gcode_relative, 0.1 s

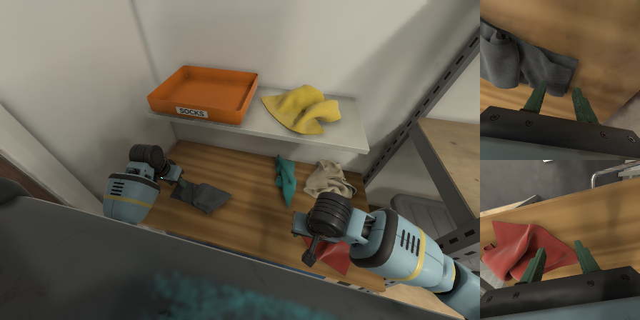R 354 -113 871, 18 -1 -98, 0 100 -1, 52. L 449 369 835, 25 -9 -96, 1 100 -9, 46. Base. Head 15 47. Camera 85 21 1443, 66 18 -73, 26 -97 0

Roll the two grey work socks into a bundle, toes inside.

T1 G91 G1 X0.0 Y0.0 Z0.0 A0.0 B0.0 C0.0 S51.2
T2 G91 G1 X-0.2 Y0.2 Z-4.5
